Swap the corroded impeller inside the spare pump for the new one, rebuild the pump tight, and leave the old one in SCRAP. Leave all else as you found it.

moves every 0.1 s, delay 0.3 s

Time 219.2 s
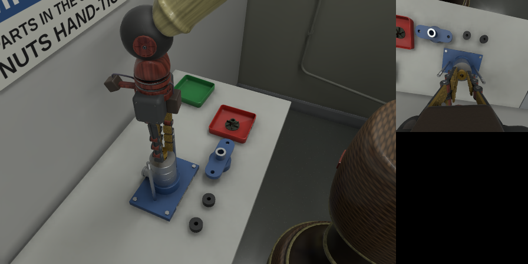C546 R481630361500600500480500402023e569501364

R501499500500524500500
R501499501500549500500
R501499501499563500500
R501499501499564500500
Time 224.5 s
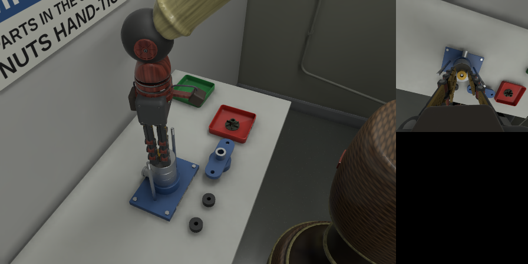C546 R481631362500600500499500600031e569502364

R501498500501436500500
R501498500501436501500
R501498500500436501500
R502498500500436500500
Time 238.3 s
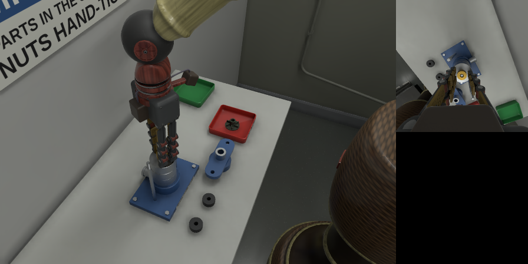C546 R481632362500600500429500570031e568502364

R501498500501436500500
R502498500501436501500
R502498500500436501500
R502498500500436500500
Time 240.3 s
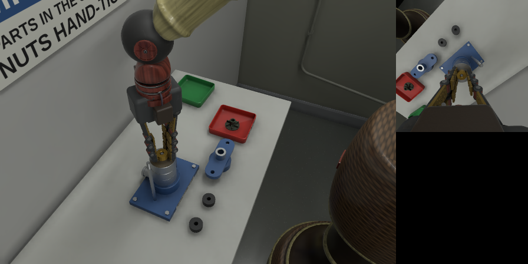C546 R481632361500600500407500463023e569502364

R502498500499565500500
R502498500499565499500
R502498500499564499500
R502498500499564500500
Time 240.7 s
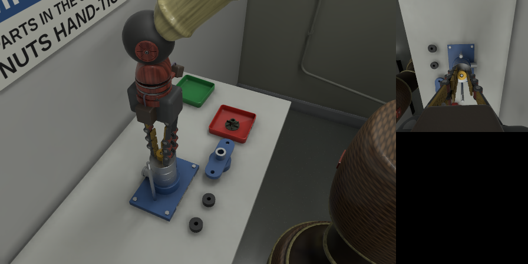C546 R481632362499600500413499550023e569502364

R502498500499564500500
R502498500499564500500
R502498500499564500500
R502498500499564501500
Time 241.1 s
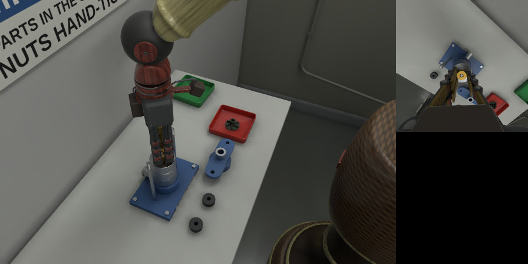C546 R481632362500600501485499599023e569502364

R502498500499564501500
R502498500499564500500
R501498500499565500500
R501498500499565500500
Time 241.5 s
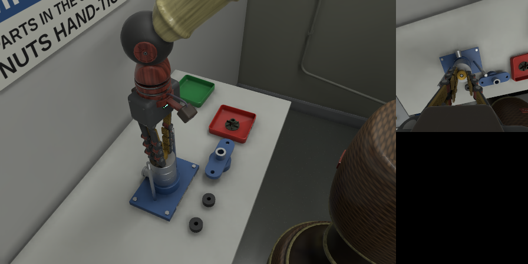C546 R481632362501600501560499580023e568502364

R501498500499564500500
R501498500499564500500
R501498500500564500500
R501498500500564500500
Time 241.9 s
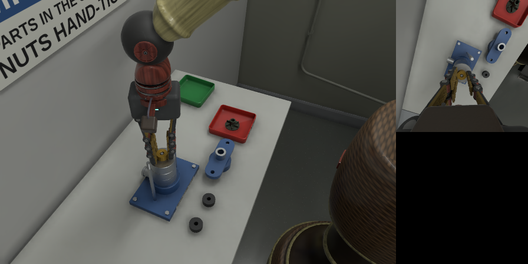C546 R481632361501600500600499492023e568502364

R501498500500560500514
R501498501500539500508
R502498501500516500500
hold
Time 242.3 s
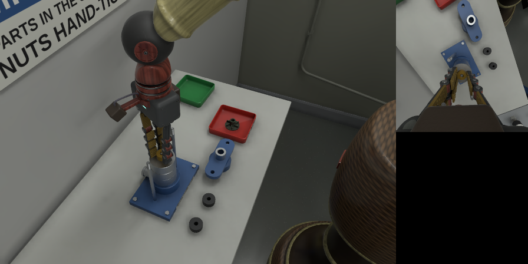C546 R481632361500600500556500417023e568502364

hold
hold
R501498500500496500500
R501498500500476500500
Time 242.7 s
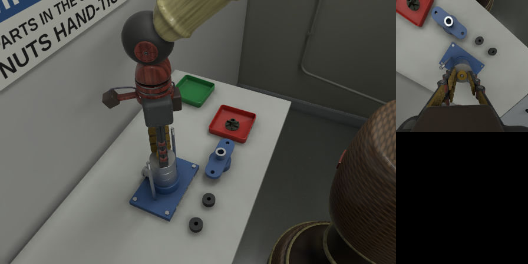C546 R481632361500600500524500403032e568502364

R502498500500453500500
R502498500500441500500
R502498500500438501500
R502498501500438501500
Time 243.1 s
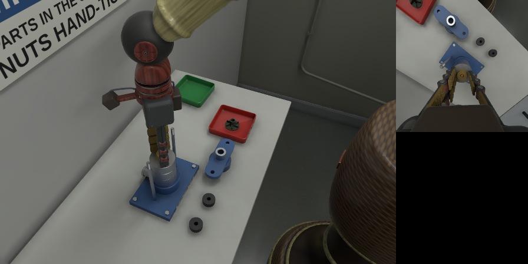C546 R481632361500600500535500406032e568502364

R502498501500438500500
R502499501501438500500
R501499500501438500500
R501498500500438501500
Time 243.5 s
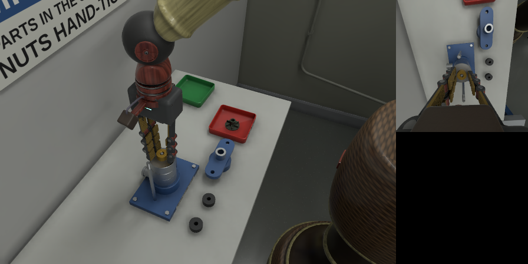C546 R481632361500600500594500465032e569502364

R501497501500438500500
R502498501500437500500
R502498501501437500500
R501498500501438501500
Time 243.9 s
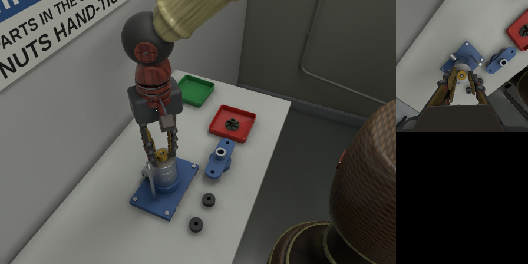C546 R481632361500600500587500549032e568502364

R501498500500438501500
R501498500500438500500
R501499501501442500500
R501498501501462501500
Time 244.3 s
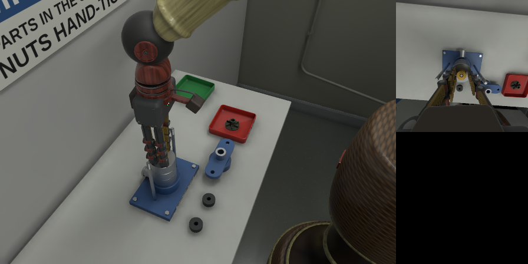C546 R481632362500600500529500596032e568502364

R502498500
R502497500500497500500
hold
hold
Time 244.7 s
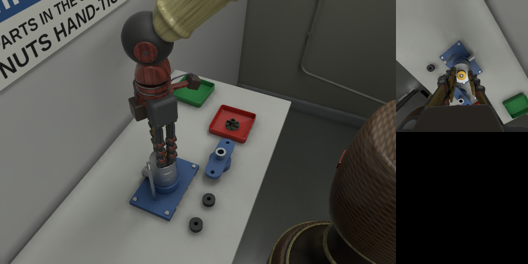C546 R481632362500600500446500584032e568502364

hold
R501498500500501500483
hold
hold
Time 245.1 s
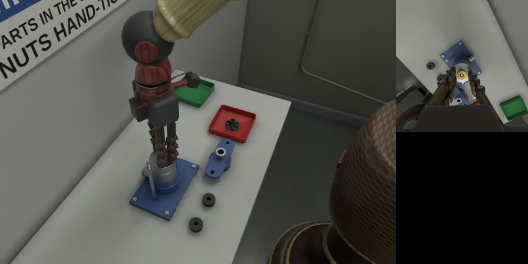C546 R481632362500600500444500583032e568502364

hold
hold
hold
hold
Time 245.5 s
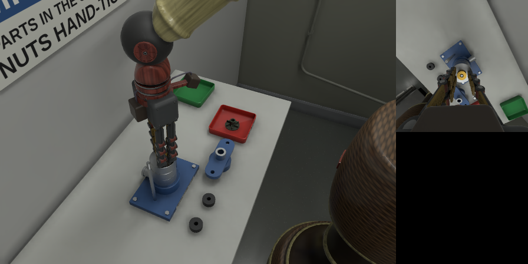C546 R481632362500600501445500583028e568502364

R502498501
hold
hold
R502498501500511500500
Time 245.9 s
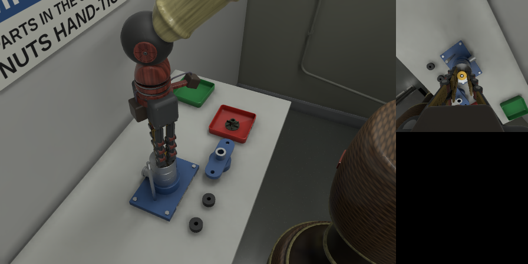C546 R481632361500600501445500583023e568502364

R502498501499532500500
R502498501499549500500
R502498501499556500500
R502498501499557500500
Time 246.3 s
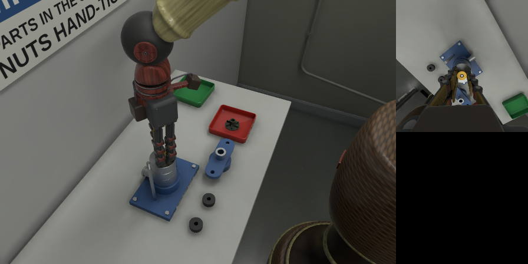C546 R481632361500600500453500588023e568502364

R502498501499557500500
R502498500499556500500
R502498500499556500500
R502498500499551500500
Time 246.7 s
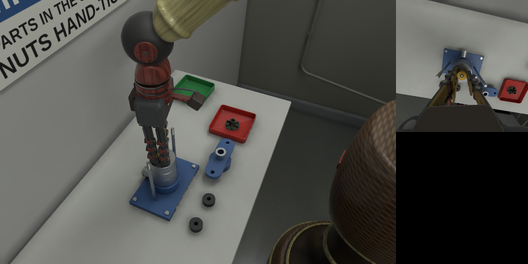C546 R481632362500600500528500596023e568502364

R502498500500541500500
R502498500500533500500
R502498500500529500500
R502498500500529500500
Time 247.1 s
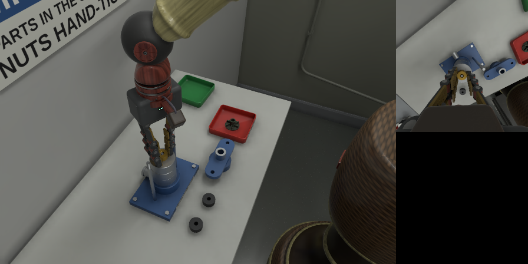C546 R481632362500600500585500553023e568502364

R502498500500529500500
R502498500499529500500
R502498500499529500500
R502498500500530500500
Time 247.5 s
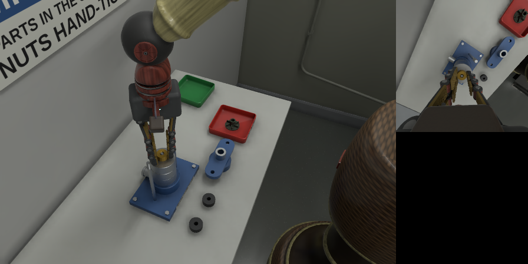C546 R481632362500600500599500514023e568502364

R502498500500530500500
R501498500500526500500
R501498500499519500500
R501498500500513501500
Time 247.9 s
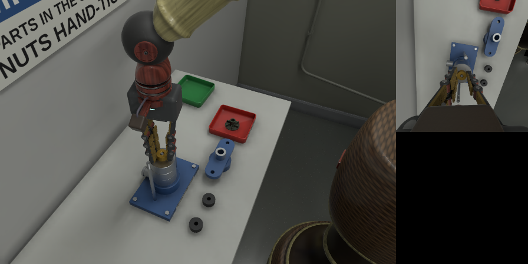C546 R481632362501600500597500474023e568502364

R502498501500510501500
R502498501500510500500
R502498501500510500500
R502498501500508500500
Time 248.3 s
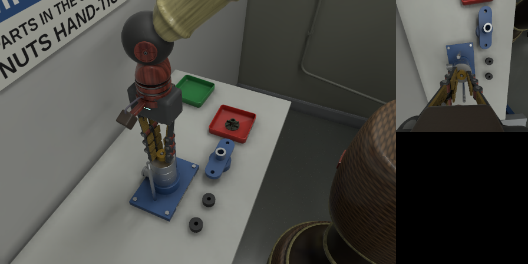C546 R481632361500600500588499453023e568502364

R502498501500505500500
hold
hold
R502498501500507500500
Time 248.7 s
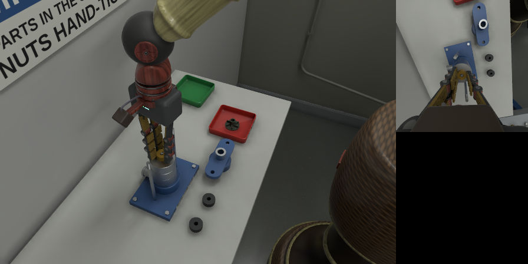C546 R481632361500600500581500442023e568502364

R502498501500513500500
R502498501500516500500
R503498501500515500500
R503498501501510500500
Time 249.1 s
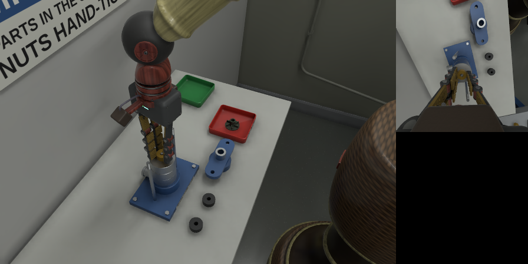C546 R481632361500600499578500437023e568502364

R503498501501505499500
hold
hold
R503498501500501500515
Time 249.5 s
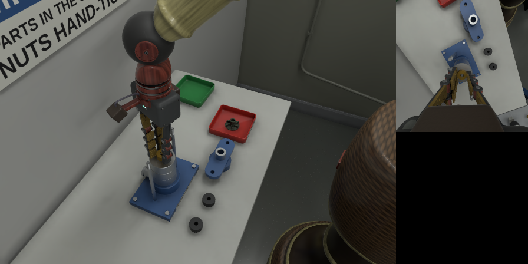C546 R481632361500600500567500426023e569502364

R503498501500501500514
hold
hold
hold
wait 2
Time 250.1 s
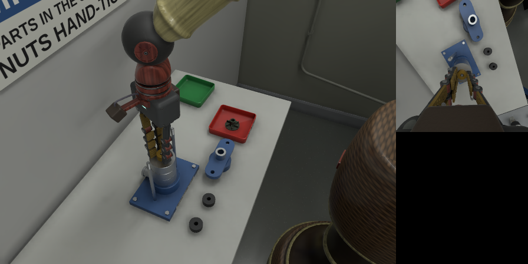C546 R481632361500600500566500425023e569502364

hold
hold
hold
R502493500500500500504
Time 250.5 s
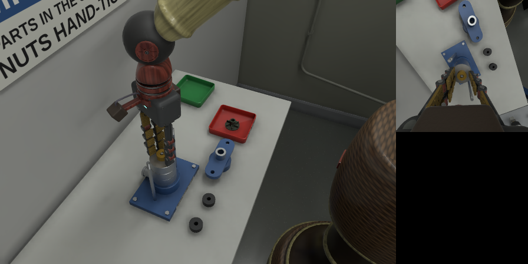C546 R481632362500600500566500425037e568502364

R502486500
R503475501500498500500
R506467503500495500500
R515467507500487500500
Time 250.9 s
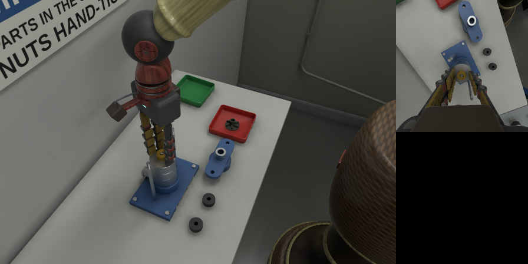C546 R481632361500600500566500425037e569502364

R527474512500477500500
R540485519500465500500
R549494525500456500500
R555503528501451500500
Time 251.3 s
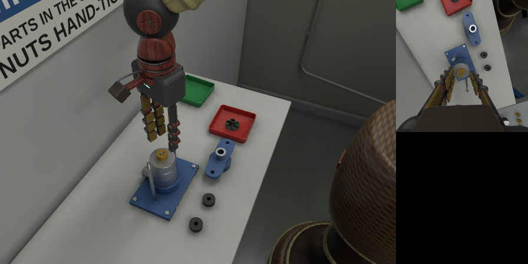C546 R485620363500600500575500433041e575496365

R553509527501449500500
R545521522501448499500
R533533516501448499500
R519543510501449499500
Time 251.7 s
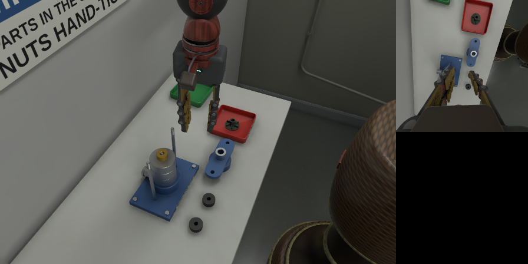C546 R501618372499600500598501480041e589488368

R510545505501450500500
R504539502501454500500
R503530501501461501500
R502519500501472501500
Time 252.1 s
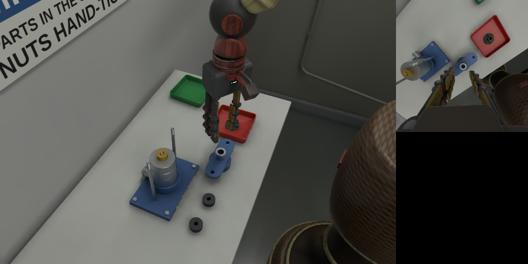C546 R515630379500600499587500550041e592488371

R502511500501483501500
R501504500500492500500
hold
hold
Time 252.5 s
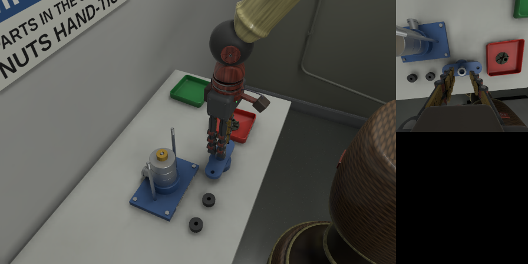C546 R516645379500600500545500589041e584494372

hold
hold
R502501500
R502506500
R501512500
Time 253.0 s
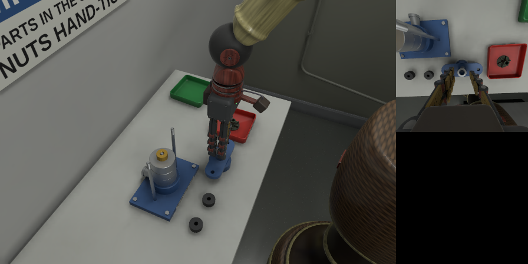C546 R516646379500600500541500591041e583495372

R501515500
R501513500
R502508500
R502502501500500501500
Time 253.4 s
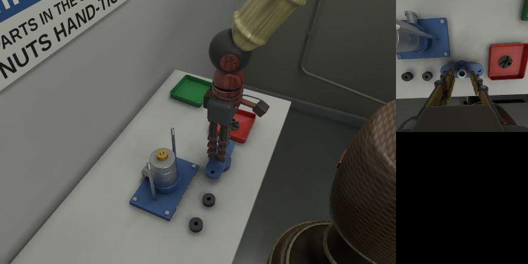C546 R516648379500600500541500591041e582497372

hold
hold
hold
hold
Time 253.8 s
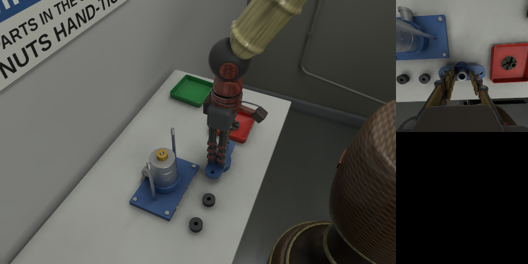C546 R516653379500600500541500591041e579499372

R501499500
R501499499500500500478
hold
R501498500
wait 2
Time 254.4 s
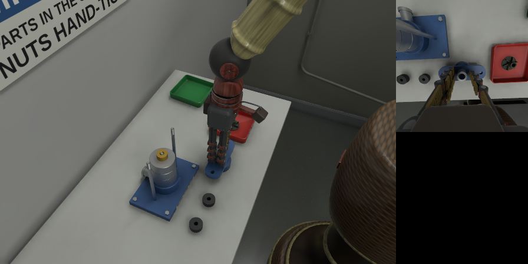C546 R516653379500600500541500591041e579499372

hold
hold
hold
hold
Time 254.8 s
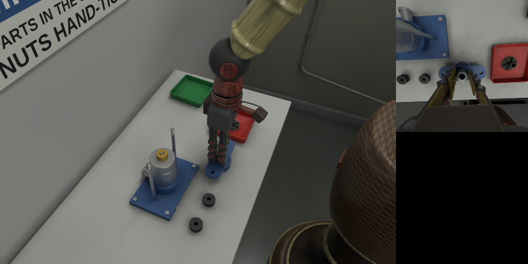C546 R516653379500600500541500591029e579499372

hold
R501497500
R501493500
R501485500
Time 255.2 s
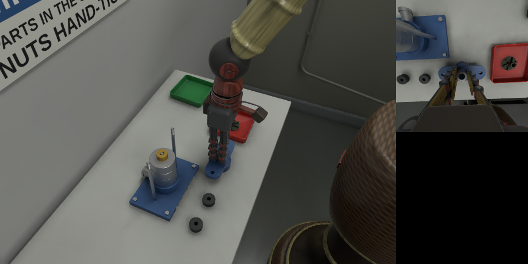C546 R516653379500600500541500591026e579499372

R501471500
R502458500
R501443500
R500435500
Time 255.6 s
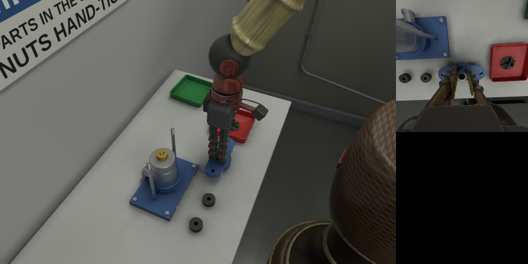C546 R516650379500600500541500591026e580498372

R496432498
R490437495
R476448488
R463462482
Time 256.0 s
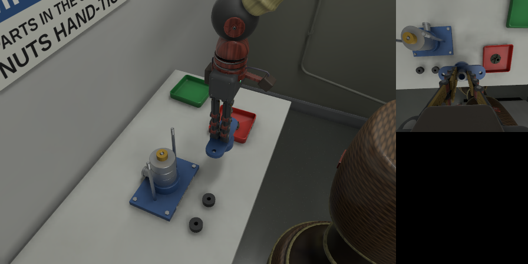C546 R516628379500600500541500591026e592488371

R451479476
R445490473
R449497473
R457500477
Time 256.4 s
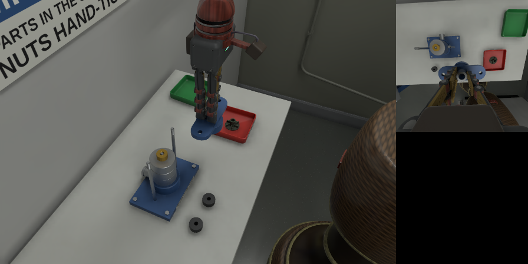C546 R505609373501600500541499591026e596484369

R470507484
R482514491
R493515496
R499511499
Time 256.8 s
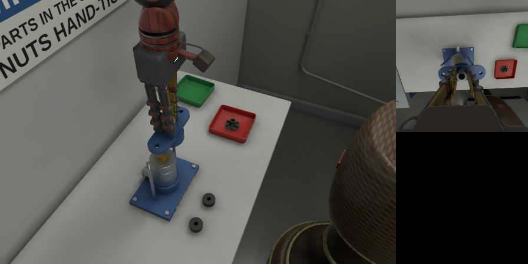C546 R484610363501600501541499591026e580491365

R501504500
hold
hold
hold
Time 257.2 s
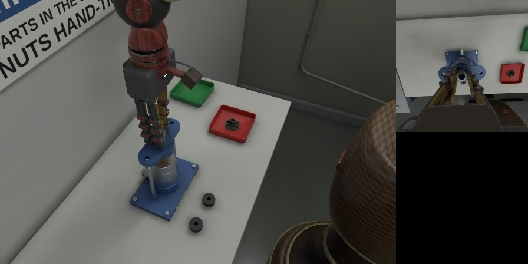C546 R481616361500600500541500591026e574496364

R502500501
R502503502
R502506501
R502507501
R502509500
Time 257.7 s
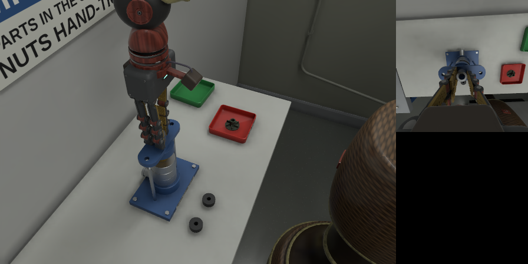C546 R481617361500600500541500591026e574496364

R502511500
R502509500
R501505500
hold
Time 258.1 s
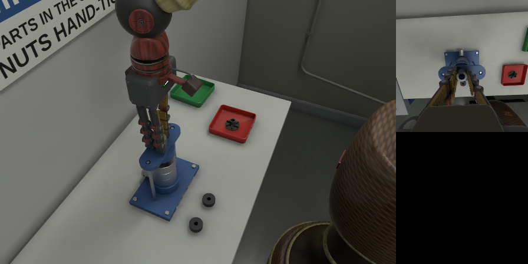C546 R481621362500600500541500591026e573497364

hold
hold
R502498501500501500515
hold
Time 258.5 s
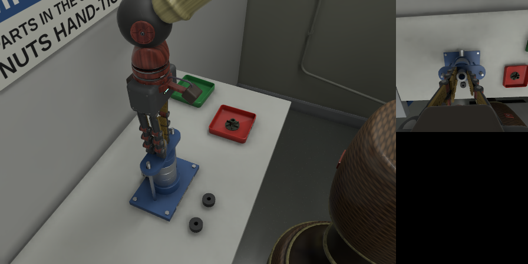C546 R481624361500600500541500591026e571499364

hold
hold
hold
hold
hold
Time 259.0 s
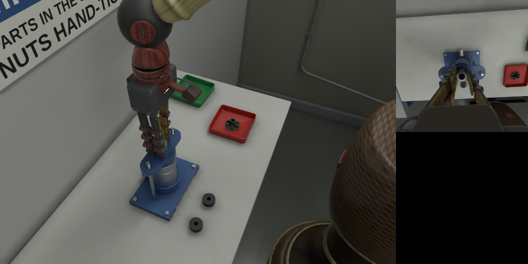C546 R481624362500600500542500591026e571499364

hold
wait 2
R502493500
R502487500
R502476499500499501500
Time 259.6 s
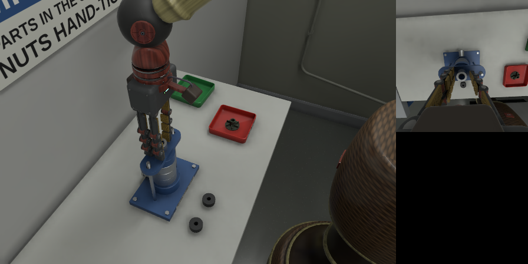C546 R481624362500600500542500591041e571499364

R505470498500497500500
R514472495500491500500
R525482490500484500500
R538495484500476500500
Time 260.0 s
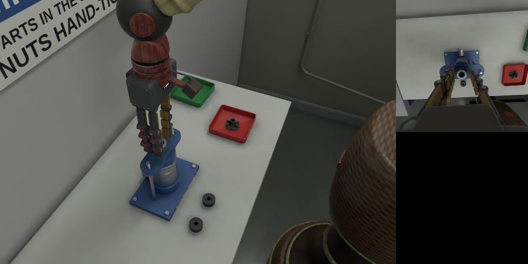C546 R481620361500600500542500591041e573497364

R546505480500468500500
R548521479500460500500
R543534482500454500500
R530548487501450499500
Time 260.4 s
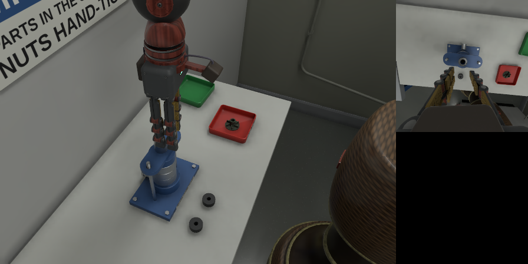C546 R487612359500600500527500596041e582491363

R517555493501449500500
R508556497500452500500
R504549499500456500500
R503539501500464500500
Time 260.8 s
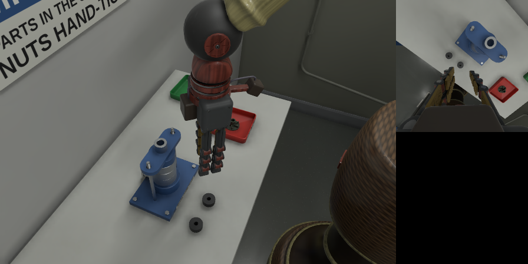C546 R506625350499600500461499592041e588489360

R503530501500472501500
R502520501500481501500
R501511500500488501500
R500504500
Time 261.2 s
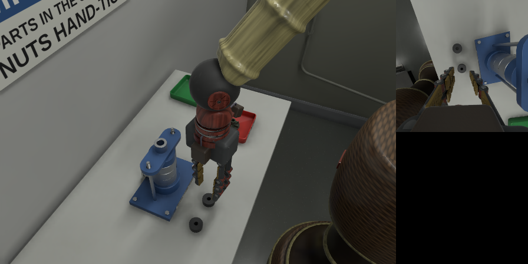C546 R508645349501600500418500557041e578498358

hold
R501499500500500500500
R502498500
hold
